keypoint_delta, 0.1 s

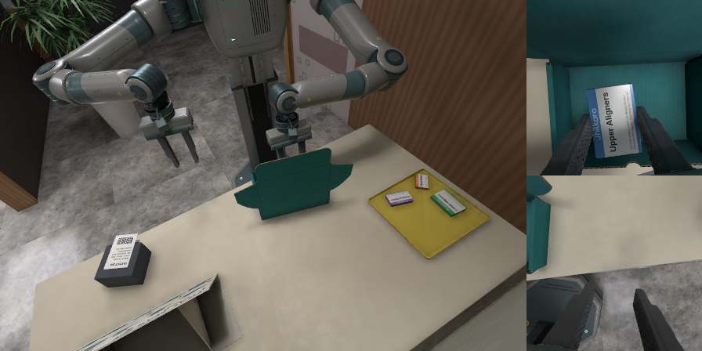R -315 543 577, 0 100 0, -98 0 -20, 50. L 12 663 604, 5 99 -13, -95 1 -30, 56. Base. Camera 790, -10 74 66, 99 14 0

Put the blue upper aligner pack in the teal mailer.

R500500500 L441514487501499506487500490
